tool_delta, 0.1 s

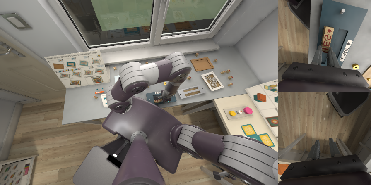R 451 688 -181, 0 100 0, -50 0 87, 32. L 204 780 236, -1 100 0, -17 0 99, 21. Base. Camera 815, 0 93 36, 100 0 0

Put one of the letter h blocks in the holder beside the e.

R500500500500500500500 L501500505500500500479 B500500500
